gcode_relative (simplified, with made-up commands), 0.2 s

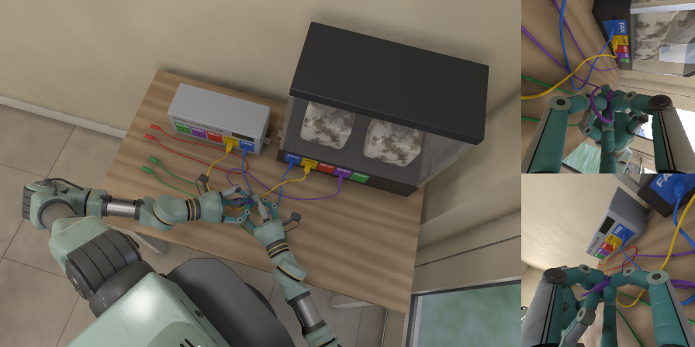R 397 215 88, 34 94 -9, -3 -8 -100, 8, tips 0 -14 132, 8 7 131, -8 8 131. L 374 214 94, 82 -46 -33, 51 32 80, 6, tips 0 13 133, 9 -6 134, -8 -5 133. Base. Camera 161 -9 1101, 28 24 -93, 72 -69 4

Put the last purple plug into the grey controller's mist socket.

T1 G91 G1 X0.0 Y0.0 Z0.0 A0.0 B0.0 C0.0 S16.8
T1 M100 (thumb) 0.0 -13.1 4.1
T1 M100 (index) 15.0 8.1 6.0
T1 M100 (middle) -14.0 8.0 5.1
T2 G91 G1 X0.0 Y0.0 Z0.0 A0.0 B0.0 C0.0 S0.0
